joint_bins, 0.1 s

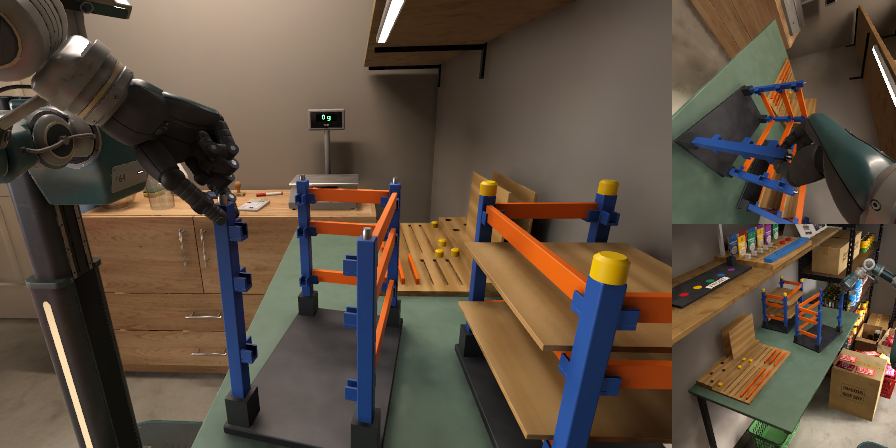R joints -1 84 27 98 114 -75 -85, 485 -422 294, 58 -12 -81, 17 99 -3, 3, tips 15 35 124, 16 61 125, 6 45 63, -10 43 56, -22 41 51. Torso joints 746. Base. Camera 631 -791 400, -6 95 -31, 100 6 -2

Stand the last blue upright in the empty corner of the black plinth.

127 124 129 129 125 127 127 0 128 128 128 128 128 128 128 128 128 128 128 128 128 128 128 128 128 128 128
